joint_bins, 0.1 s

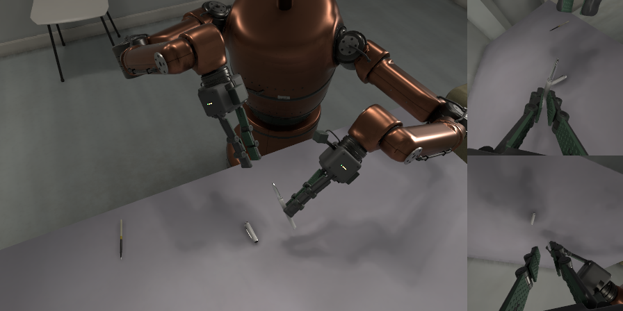R joints 112 43 -46 77 -90 83 163, 734 85 951, 31 52 -80, -94 27 -19, 25. L joints 68 74 -21 100 -93 63 -51, 773 212 857, 61 -48 -63, -78 -22 -59, 10. Torso joints 93. Camera 1237 242 1585, -60 -23 -77, -36 93 -1

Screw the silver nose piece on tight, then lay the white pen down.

125 135 131 133 131 130 127 47 134 127 124 125 125 134 117 0 128
